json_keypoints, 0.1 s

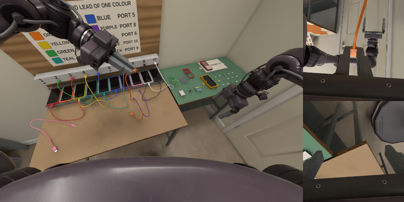R 410 -359 177, 3 25 -97, -99 12 0, 110. L 395 68 431, -23 -81 -54, 96 -28 0, 11. Base. Head 0 55. Camera 127 -1 638, 57 0 -82, 0 -100 0
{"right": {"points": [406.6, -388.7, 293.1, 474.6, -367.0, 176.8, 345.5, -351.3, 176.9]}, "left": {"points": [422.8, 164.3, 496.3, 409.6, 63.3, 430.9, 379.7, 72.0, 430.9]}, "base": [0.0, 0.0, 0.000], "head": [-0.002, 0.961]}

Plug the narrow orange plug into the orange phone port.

{"right": {"points": [406.5, -388.6, 293.2, 474.5, -366.9, 176.9, 345.5, -351.2, 177.0]}, "left": {"points": [420.5, 167.7, 547.8, 420.2, 62.7, 488.8, 400.2, 64.7, 488.7]}, "base": [0.2, 0.0, 0.000]}
